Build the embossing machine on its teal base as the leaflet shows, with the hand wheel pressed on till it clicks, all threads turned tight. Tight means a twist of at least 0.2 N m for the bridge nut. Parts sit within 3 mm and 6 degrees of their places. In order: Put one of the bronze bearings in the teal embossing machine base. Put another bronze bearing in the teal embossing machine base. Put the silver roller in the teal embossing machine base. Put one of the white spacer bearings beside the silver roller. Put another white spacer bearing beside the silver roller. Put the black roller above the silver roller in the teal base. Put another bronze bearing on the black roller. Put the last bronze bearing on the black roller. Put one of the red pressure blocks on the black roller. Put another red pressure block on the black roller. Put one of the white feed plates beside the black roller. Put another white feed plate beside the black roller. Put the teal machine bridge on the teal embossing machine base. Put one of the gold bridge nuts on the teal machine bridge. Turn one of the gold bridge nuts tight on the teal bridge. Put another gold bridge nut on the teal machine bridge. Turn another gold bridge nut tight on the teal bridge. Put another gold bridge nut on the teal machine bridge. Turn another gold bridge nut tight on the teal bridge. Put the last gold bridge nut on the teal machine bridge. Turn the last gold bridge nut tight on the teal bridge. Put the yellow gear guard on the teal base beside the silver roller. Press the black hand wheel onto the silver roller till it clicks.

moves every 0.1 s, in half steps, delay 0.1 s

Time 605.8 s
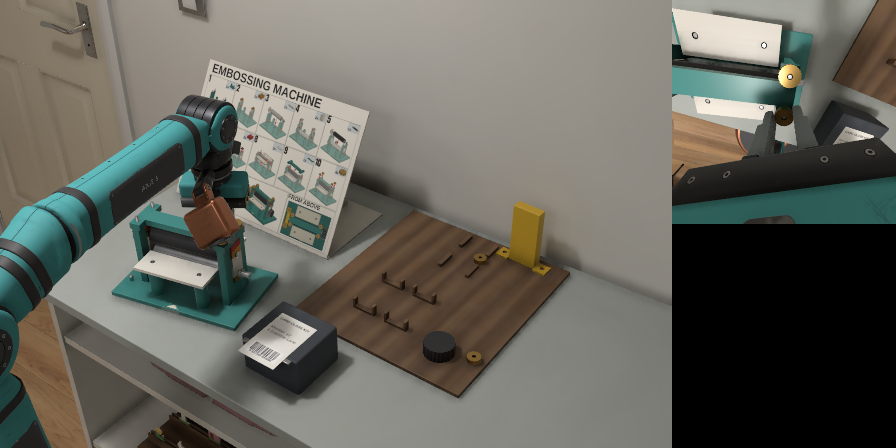C536 R441741577500600500599500486024

hold
hold
hold
R498500498500500500510
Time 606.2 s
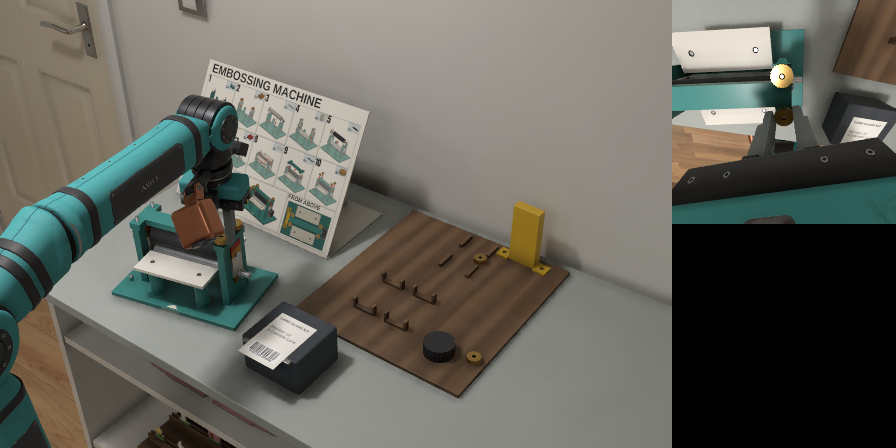C536 R441741577500600500597500475024

R498500498500498500508
hold
hold
R498498498500496500500
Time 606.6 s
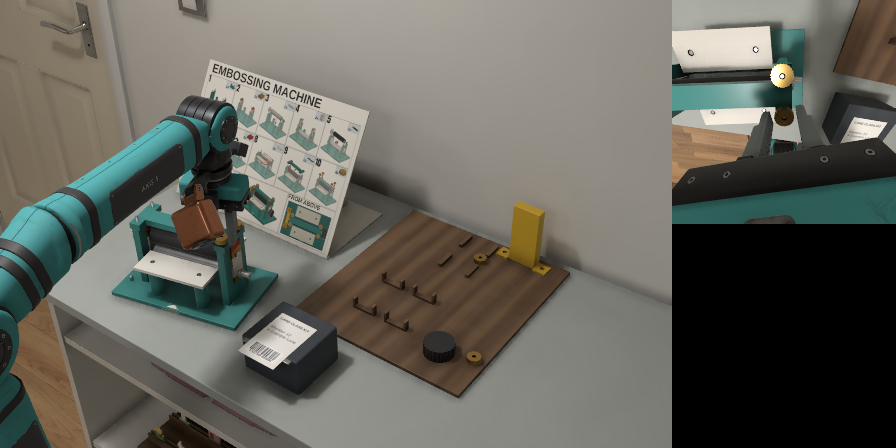C536 R441742577500600500597500476032

R498498498500460500500
R498496498500416500500
R498496498500380500500
R500496498500364500500
